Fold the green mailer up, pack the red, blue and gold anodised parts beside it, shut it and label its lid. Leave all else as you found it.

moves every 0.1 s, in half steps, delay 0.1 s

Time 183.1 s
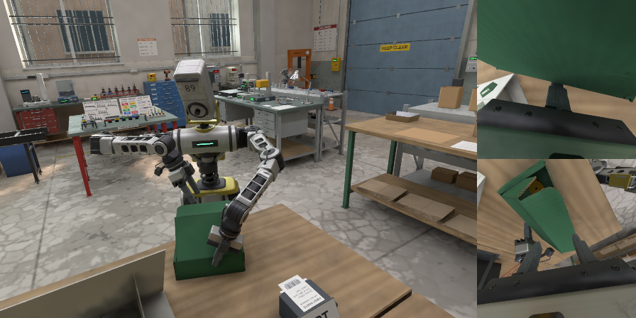C520 R458618478537593495505503600060e370570506 L471665446460591502591540495000e528595505

R544500493476488527500
R520500497489494513500
R504500499497498503500
hold
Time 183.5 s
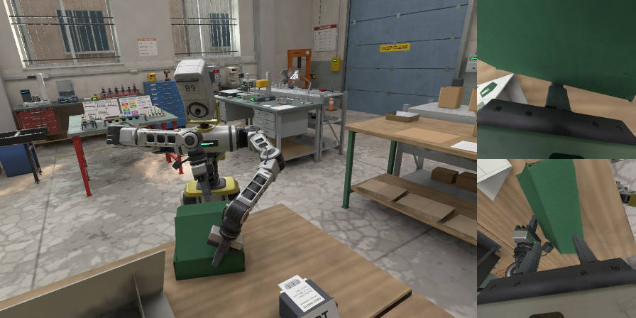C520 R468618476518596481494521598060e387563502 L472665446460591501591540495000e528595505

hold
hold
R500500500
hold
L502500500
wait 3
R500520500500496500500
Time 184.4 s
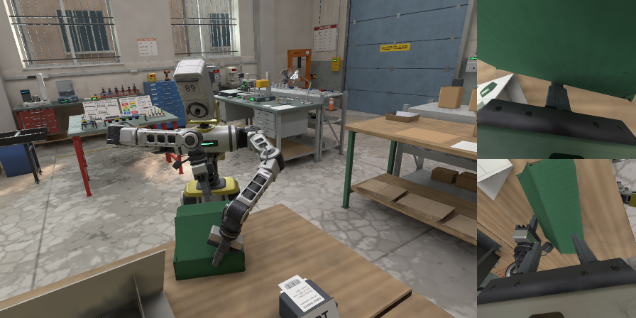C520 R468618476519596481494521598060e387563502 L472665445460591501591540495000e529595505

R499540502500492500500
R499548504500490500500 L500500500
R499546504500492500503
R499546502
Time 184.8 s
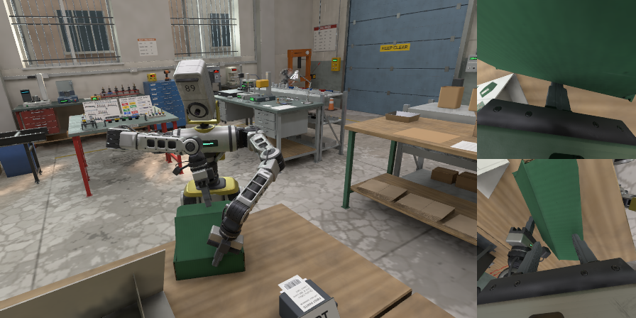C520 R468626477520596482488521597061e386567501 L472665446460591502591540495000e529595505

R498546500500500500504
R499546494
R502548489499500502500
R503546485496502507497
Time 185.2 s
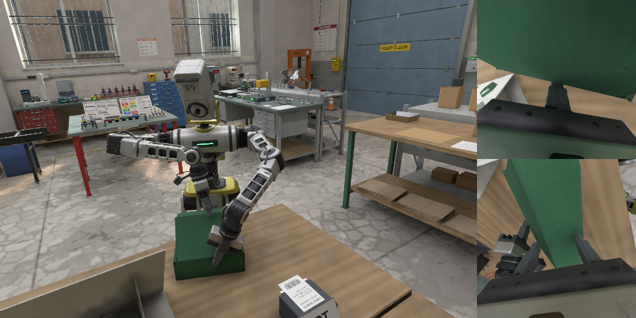C520 R467636477520596482488521597067e387572499 L472665446460591501591540495000e529595505

R503544485489504515488e538498495
R502540489482506519500
R501538496476506518500
R499536502476504512500
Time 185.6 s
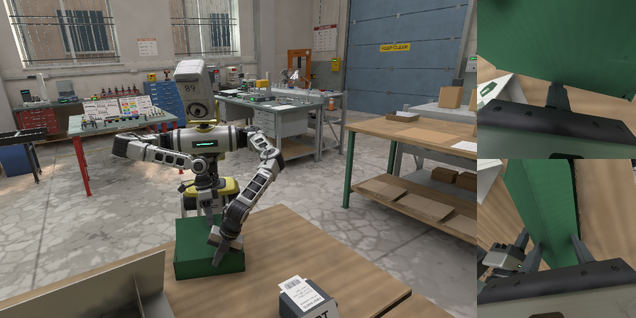C520 R468645475508596473488528595056e396571498 L472665445460591501591540495000e529595505

R499536506482502502500
R498536507487500499500
R498536507491500498514
R498526511502500501500
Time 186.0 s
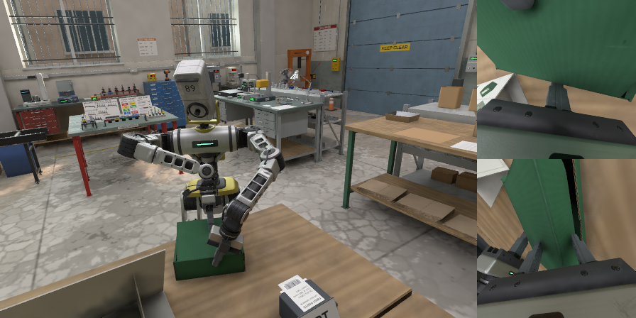C520 R468651476505592462488538592057e398572498 L472665445460592501591540495000e529595505

R497510515511500503512
R498504517517500502500
R498504517517500502500 L504494499
R498516517513500501500 L524462490500492500500
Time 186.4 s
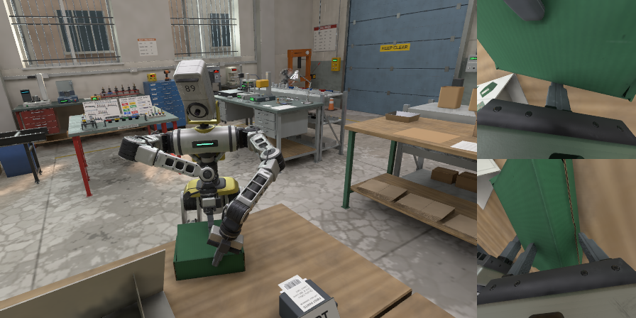C520 R467654478504594467488533594083e398574497 L472665446460591502591540495000e529595505

R499528513 L547428480498488500510
R500532510 L557418482494496493506
R499532506 L556428486492510483509
R499528504 L556456484487522472500
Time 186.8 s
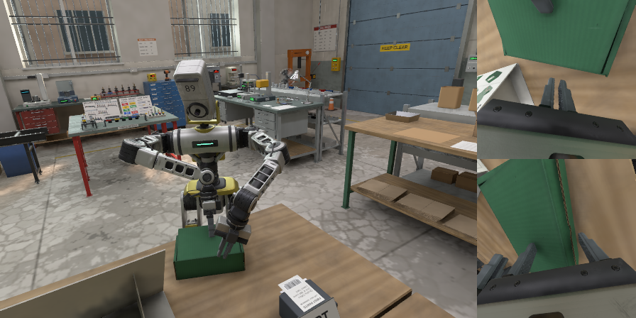C520 R467658481504596472488528595083e398577497 L480653443461592498592539498008e534588506

R500524502 L556482478481530465511
R500516502 L554496477478534462500e487470499
R500500502 L555500474478532460506
R496458501509498502500 L555500474478532460500
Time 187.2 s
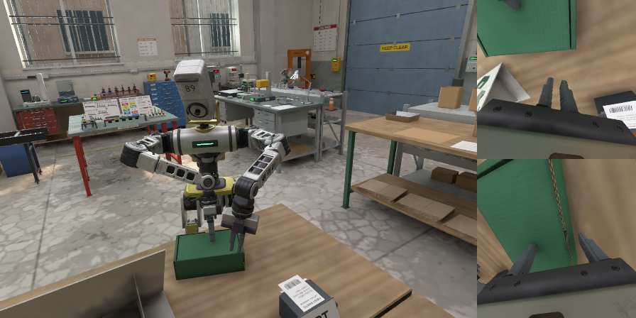C520 R467663481504596472488528595083e399580496 L493647438486598489596511473021e533579507

R487420499515496503500 L554500475480532460506
R457426492515484503500 L552498475480534460500
R422456486512472505500e417474516 L551498473478534460506
R403478482510464506500e404488521 L551498473478532460500
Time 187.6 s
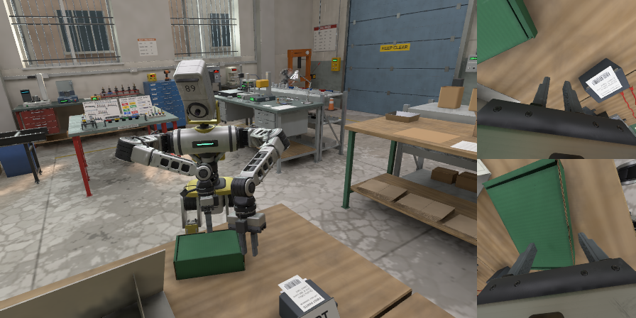C520 R463651481503598480482520596082e392574498 L503646433508597476586482453027e533576507

R401486483510462506500e406496527 L551496473478532460506e516494506
R399488483508464506500e411500530 L551496473478532462500e522504507
R401486483508464506500e418502534 L549496474478532462506e529510507
R399486483508462506500e423506537 L549496474478532460500e531516509
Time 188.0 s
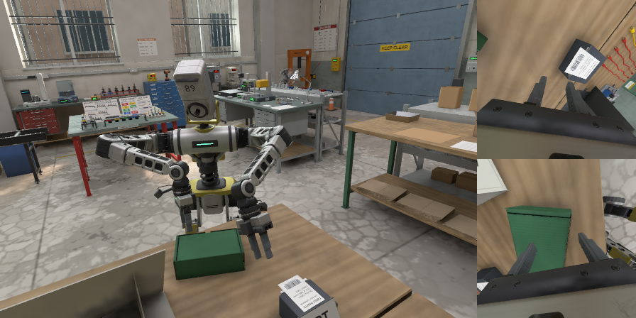C520 R441647477504599487456513589082e373573504 L514646427527586457563450440039e536575509

R399488481508462506500e429508540 L545496475479530464500e533522508
R399488481510464506500e438508540 L527494483486520477500e522516507
R401488483510464506500e444506540 L509498494
R404488484508464506500e455506536
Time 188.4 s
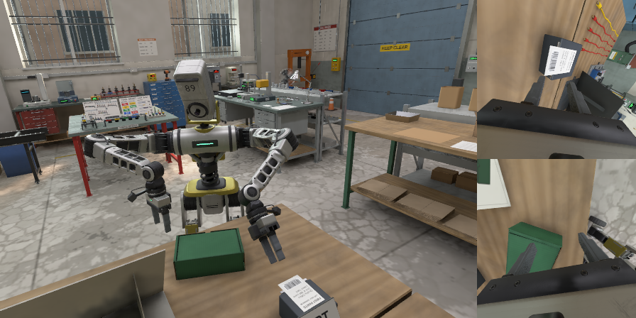C520 R420644474503600495433506574082e357574512 L523645422535571439536430439045e542578510

R414490484505468505500e462506532 L500500500
R444492489505478503500
R474496496
R493500498500498502500
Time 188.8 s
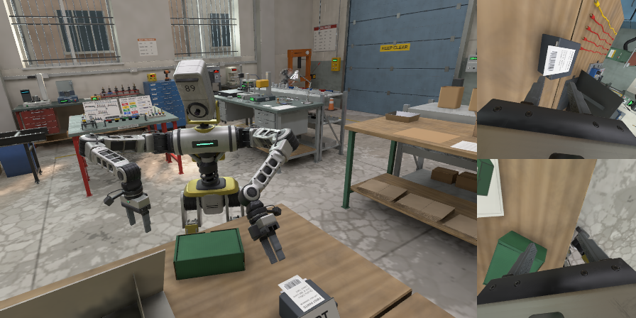C520 R402642471501600500418501557082e349576519 L523645422535571439535429439045e542578510

hold
hold
hold
L520530497
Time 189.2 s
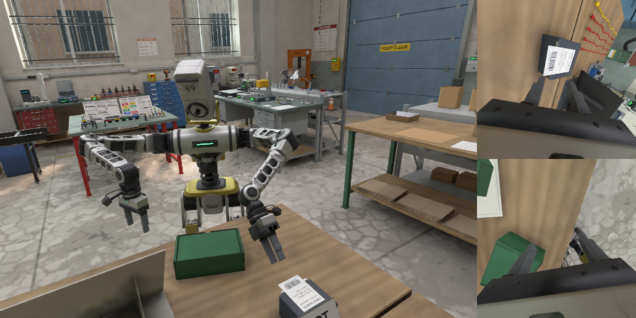C520 R401642471500600500418500557082e349576519 L523645422535571439535429439045e542578510

L536558495
L538562489
L528546481e503548497
L521534476500500500500
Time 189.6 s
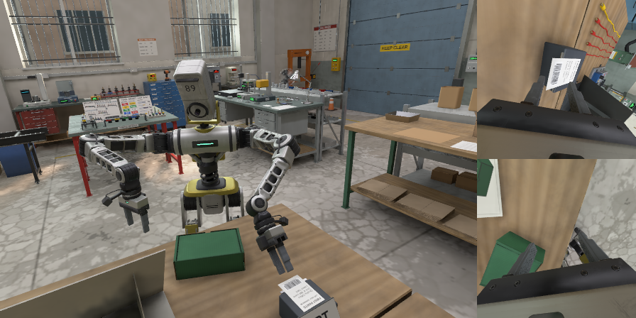C520 R401642471500600500418500557082e349576519 L530655420535571439535429439045e543584510

L521528474
L514522474
L512518481
L507504488
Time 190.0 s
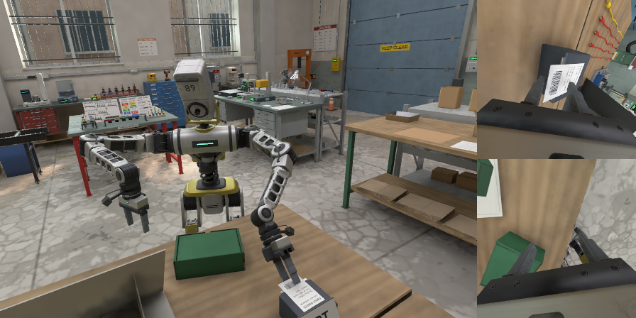C520 R401642471500600500418500557082e349575519 L533661414536571439535429439045e540592509

L501490496
L498486500
L499488504500500500494
L497488505
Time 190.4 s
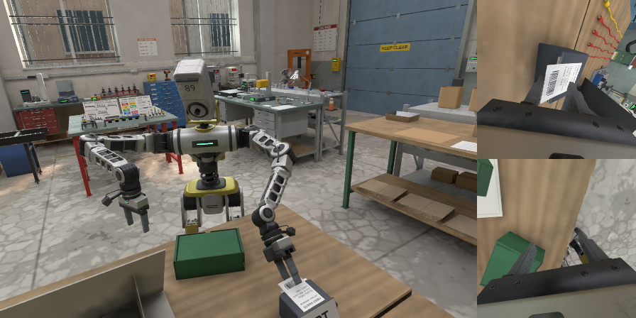C520 R401642471500600500418500557082e349575519 L534660414535571439535429439045e540592508

L500486500500498500493
L500490500
R500500500 L501490498500500500492
L501492498
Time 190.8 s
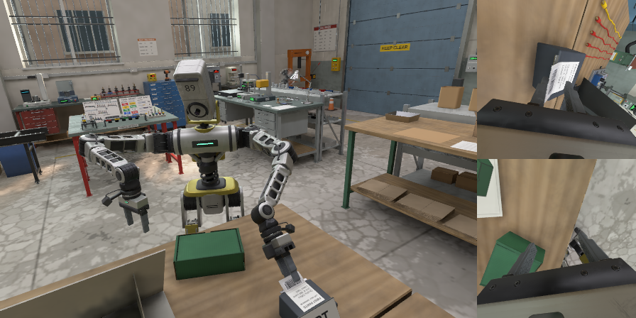C520 R401642471500600500418500557082e349575519 L534657414536571439536429439024e541590509

L501496498500500500492
L499500502
L497504505500500500484
L497506505
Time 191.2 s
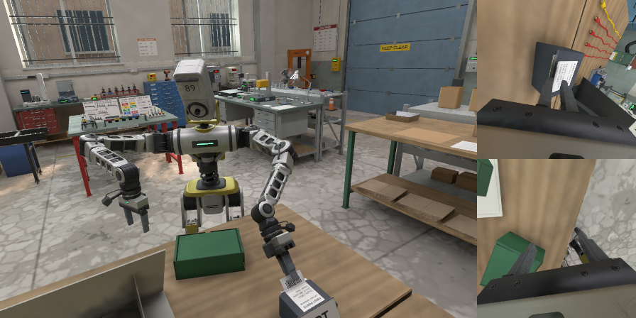C520 R401642471500600500418500557082e349575519 L533657414536571439536430439003e541590509

L500504502
hold
L499500502
L496484507
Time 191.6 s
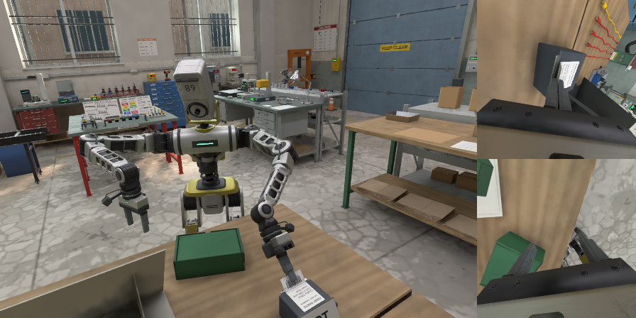C520 R401642471500600500418500557082e349575519 L533657415536571439536429439000e541590509

L494466510
L493446512
L487436515
L488424517
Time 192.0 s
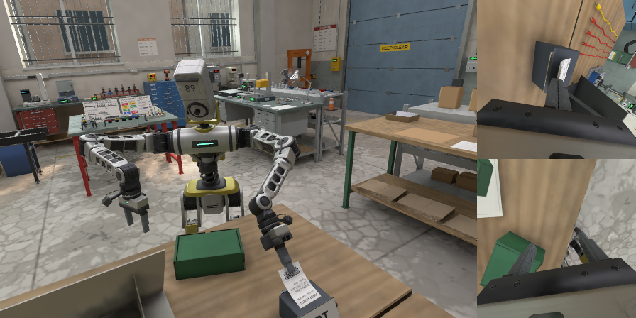C520 R401642471500600500418500557082e349576519 L532649417536571439536429439000e543586510

L479430522500504500500
L453446536500508500500
L428466550500510500500e502462510
L413482558500512500500
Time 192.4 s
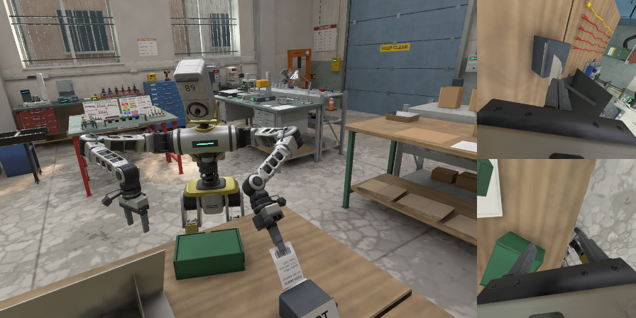C520 R401642471500600500418500557082e349576519 L522635425532571437533429437000e547575514

L407494560502514500500
L406500560502516500500
L406500560500516500500
L406500562500514500500
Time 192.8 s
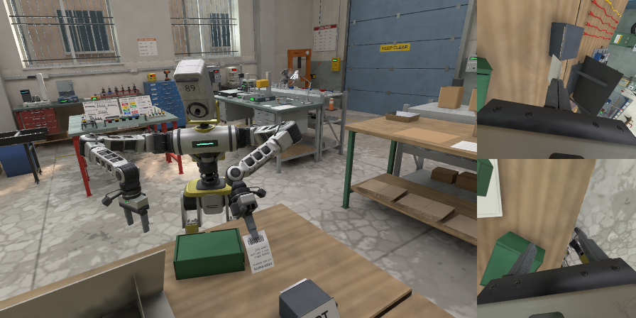C520 R401642471500600500418500557082e349576519 L502634439525571434525429434000e544571513

L408500562500514500500e464484488
L406500562500514500500
L406500562500516500500
L406500560502516500500
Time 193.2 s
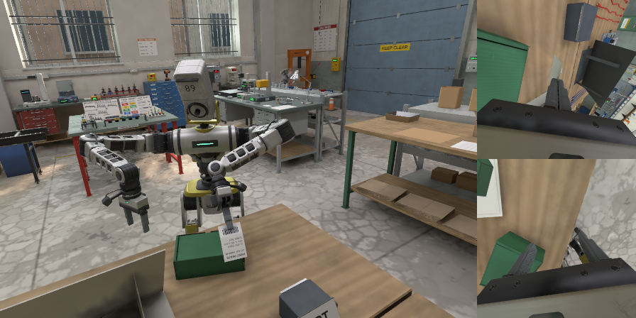C520 R401642471500600500418500557082e349576519 L484633451519570431519429432000e538569511

L407500560502514500500
L411500559500514500500
L421500554500514500500
L447500536
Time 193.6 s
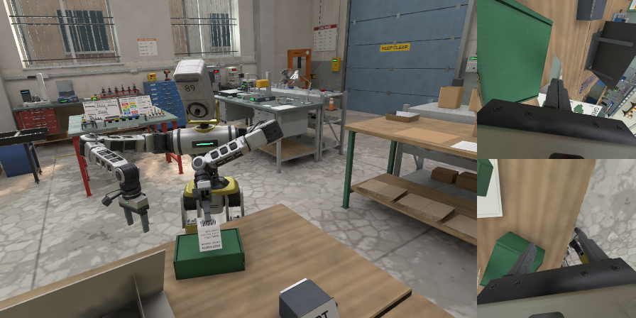C520 R401642471500600500418500557082e349576519 L465633464512570430511429430000e527568508

L475500516500504502500
hold
hold
hold
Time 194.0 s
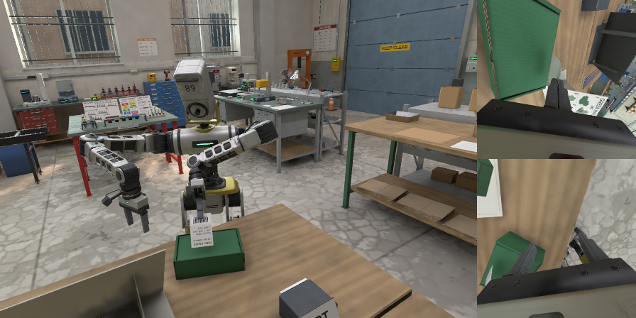C520 R401642471500600500418500557082e349576519 L460633467509571430509429430000e522568507

R535506483512508489483 L498524500e489506497
R573510464522518480465 L496544501500498500500
R590512453527522475500 L497548505
R588510456527522475483 L497540513
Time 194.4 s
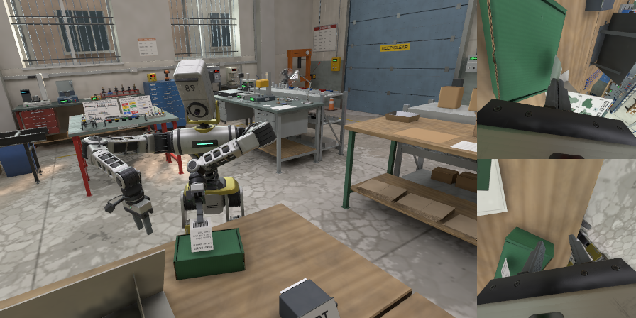C520 R414644465513598513424501565047e358578510 L459640467510571430510429430000e520571506

R589510458525522475500 L496534519
R591512459525520475485 L497532521
R596514472521518478500 L498532517
R599518492515514484493 L497532515
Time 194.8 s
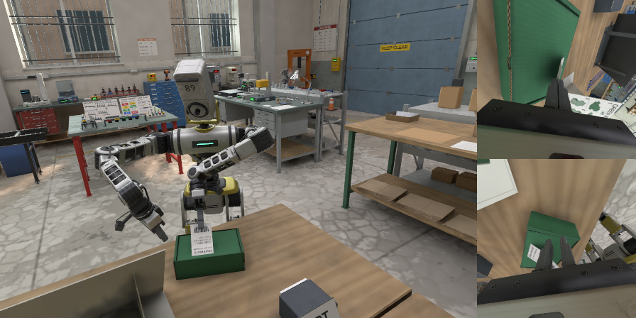C520 R430646457530592526434501575016e371584502 L459647471509571430510429430000e518574505

R596522514508508492500 L497532515
R590524532503504497493e540508488 L497534515
R588524540500502498500e531504492 L500530508
R582524540e535504491 L499524504
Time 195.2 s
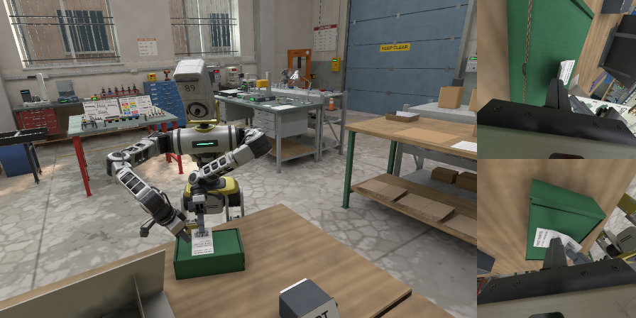C520 R451650461537588529438499579000e383589498 L458654474509571430510429430000e516579504

R556528528 L500514502
R528532514 L500506502
R507534504
R500532502
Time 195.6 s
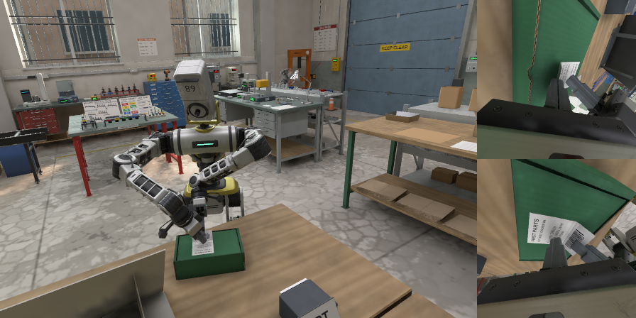C520 R461658466537588529438500579000e389592497 L458656475510570430510429430000e515581504

R500520500
L500500500500500500514
L499498496
L501494494
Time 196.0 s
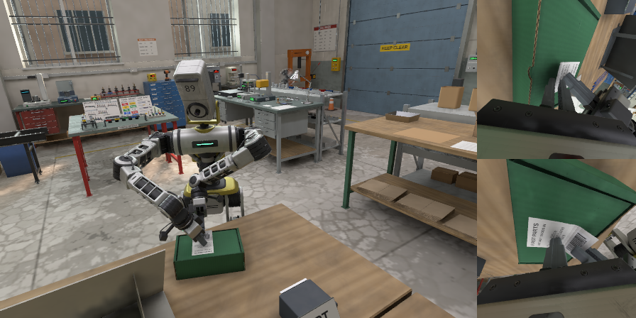C520 R461658466537588529439500579000e389593497 L458656474510570430510429430014e515581504

hold
L500496500
L497484515
L497470530502500500500
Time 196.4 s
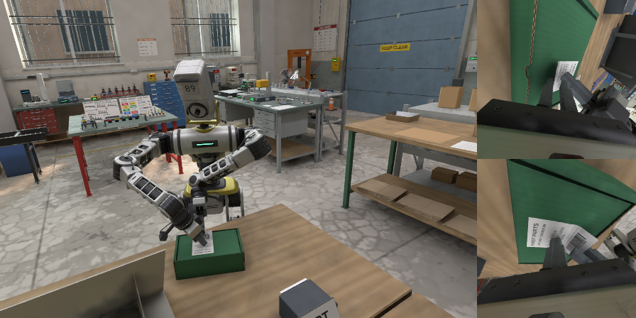C520 R461659466537588529439500579000e389593497 L458655474510571430510429430014e515581504

L503454545504500499503
R500510500 L516446550508500500510
R500498500 L548458536519500504500e564458517
R500484500499502502510 L578478516528498504509
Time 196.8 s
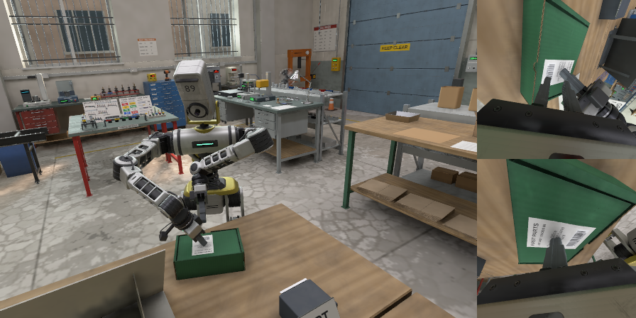C520 R461659466537588529439500579000e389593497 L462644484509576435510434425024e522572506

R502482500495514514509 L593488508532498505500
R502492501490528525504 L594490506534500506508
R504500501487534530500 L594490506534500506500
R504502501487534530506 L594490506534500504508
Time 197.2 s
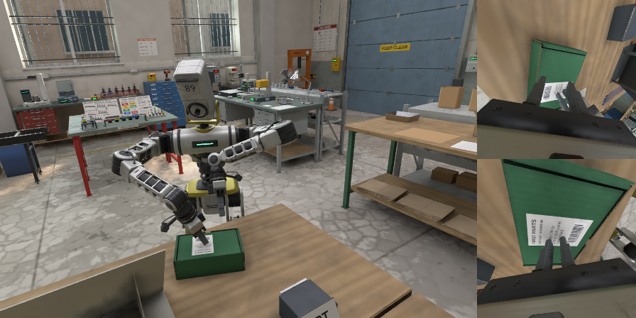C520 R462656466529594520450497587014e389588497 L480642485506588453512452413041e541570512

R502502501487534530500 L594488504534500504500
R500500502487534530507 L594488504534500504509
R501500504487534530500 L594488506534500504500
R501502504488532528500 L592488506532500505508e553510555
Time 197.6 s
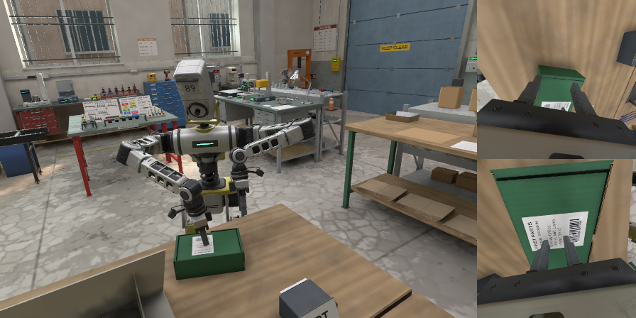C520 R462657467508600504477498597028e399577497 L503639487503598479514479403058e565572529

R500516502492520518500 L592488506532500505500e540508548
R500528500 L588488505532500503500e529508536
R500522500 L554492503521500501500
hold
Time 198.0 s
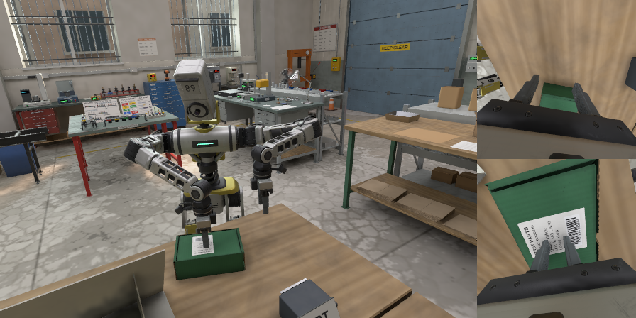C520 R462660467500600500486500599027e403576497 L519637488500600499514499401066e572574536

R500496500
R496486499
R476482495
R457490494
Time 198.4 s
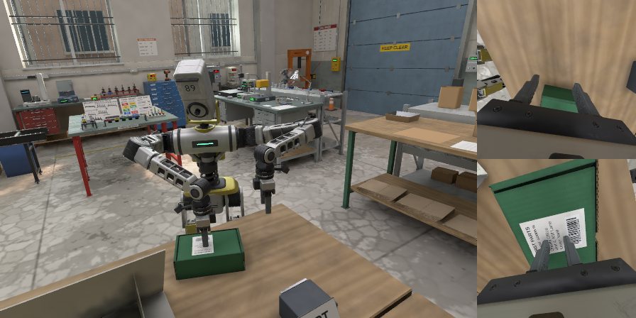C520 R461658466500600500486500599028e401575497 L520637488500600500514500401066e572574537

R466510496
R487526499
R500522500
R500502500
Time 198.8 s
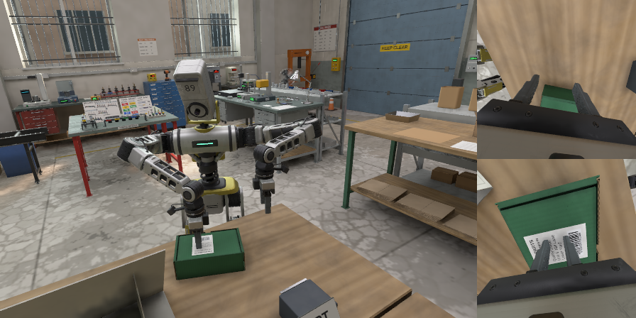C520 R456660466500600500486500599027e398576497 L520637488500600500514500401066e572574537

R498470500
R494432501502500500511e486458512
R472416505
R449428510500500500520
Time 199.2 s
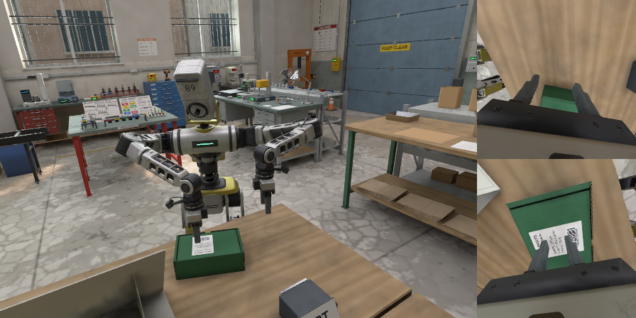C520 R455651466500600500486500599039e396571498 L520637488500600500514500401066e572574537

R431444511
R422454511500500500514
R420458511
R427464512
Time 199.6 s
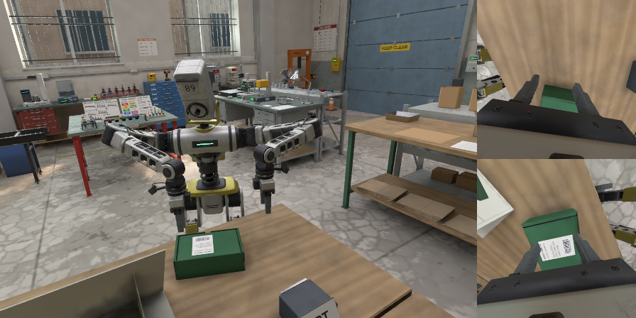C520 R440639469501600499486501599067e382563504 L520637488500600500514500401066e572574537

R452476507
R478490503
hold
hold
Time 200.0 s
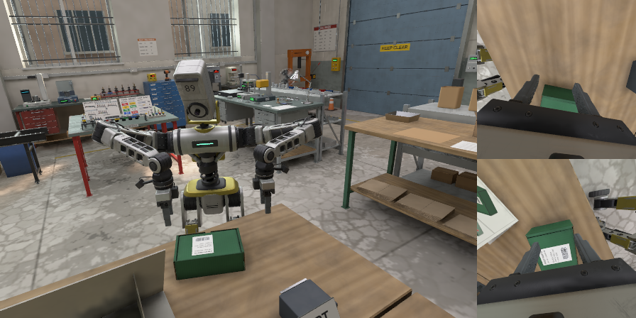C520 R431634470501600499486501599067e372561508 L520637488500600500514500401066e572574537

hold
hold
hold
hold
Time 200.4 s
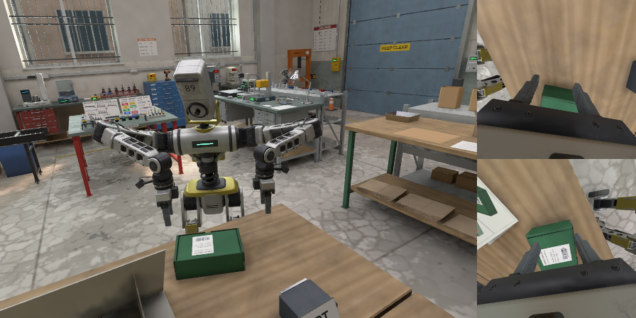C520 R431634470500600500486500599067e372561508 L520637488500600500514500401066e572574537

hold
hold
hold
hold
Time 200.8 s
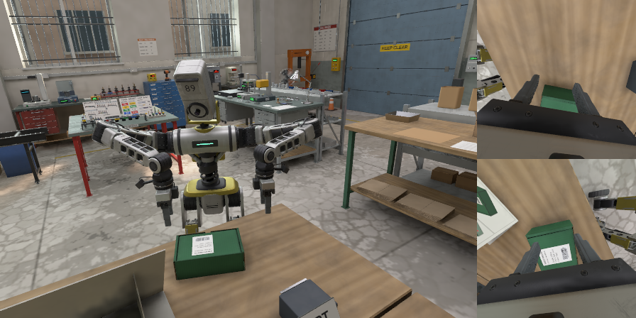C520 R431634470500600500486500599067e372561508 L520637488500600500514500401066e572574537

done
